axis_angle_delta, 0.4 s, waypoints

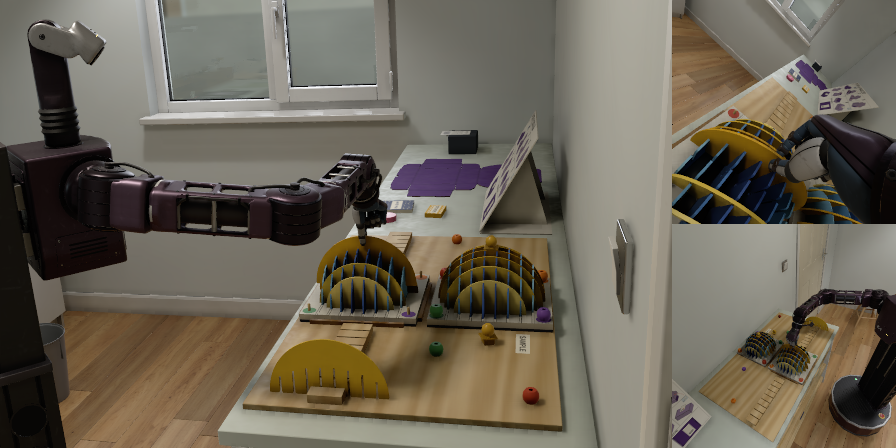R 603 -132 159, 2 2 -100, 73 68 3, 0, tips 17 34 104, 18 45 104, 5 33 54, -8 32 49, -18 32 46. Base. Camera -277 -1426 683, 51 81 -30, 84 -54 -6

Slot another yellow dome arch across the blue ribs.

position: -0.1 -0.2 -2.2; rotation: 0.70 -0.71 0.06 14.0; thumb: 0.0 0.9 -0.3; index: 0.0 -0.8 -0.4; middle: 0.0 0.0 0.0; ring: 0.0 0.0 0.0; little: 0.0 0.0 0.0
base: 0.0 0.0 0.0
